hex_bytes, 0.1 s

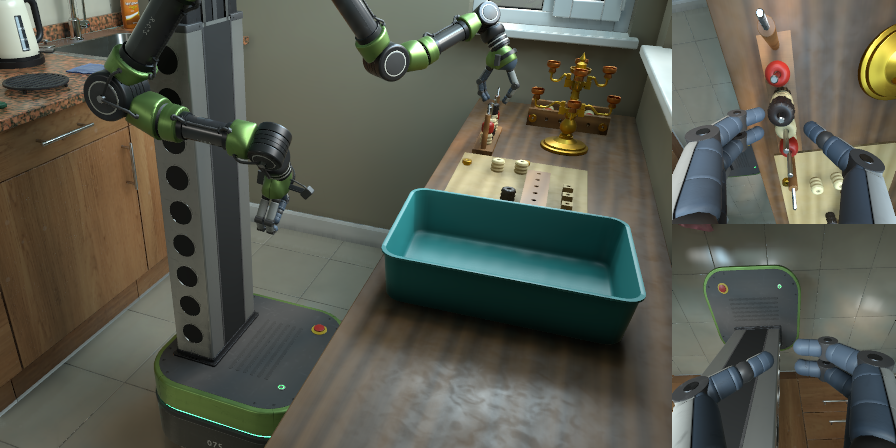R -126 634 1191, -12 99 3, -29 -1 -96, 19, tips 0 -19 130, 12 18 131, -12 17 130. L 499 478 1776, 0 100 0, 83 0 -56, 43, tips 0 31 145, 12 -29 147, -12 -29 146. Base. Camera 1376, 1 46 89, 100 -3 0

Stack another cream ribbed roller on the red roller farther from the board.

800800800800800800D8C80080080080080080080080080071987E78B7FE80284697E800800800800800800800800800800800800
